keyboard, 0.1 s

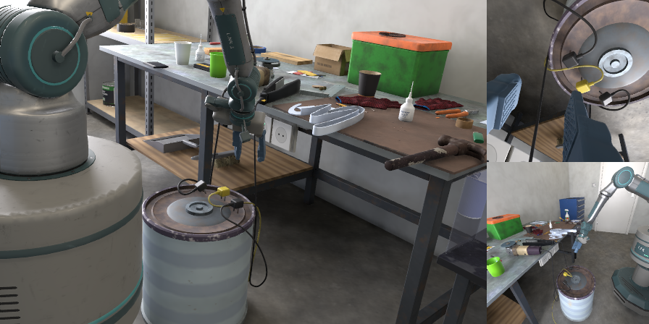R 28 479 1285, 3 91 42, -99 -4 15, 50. Camera 1078, 3 37 93, 100 -7 0

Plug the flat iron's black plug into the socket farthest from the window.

> a1 f5 w4 k1 e2
